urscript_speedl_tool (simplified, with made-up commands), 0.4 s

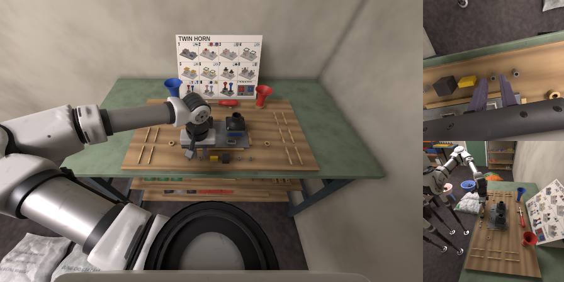R -43 505 325, 0 100 0, -100 0 -2, 22. Base. Head 0 52. Camera 1424, 0 79 61, 100 0 0

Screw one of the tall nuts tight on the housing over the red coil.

speedl(in_tool([-0.001, 0.000, 0.031, 0.00, 0.00, 0.05]), a=5)
rq_move(204)
set_base([0.000, 0.000, 0.000])
set_head([0.00, 0.00])
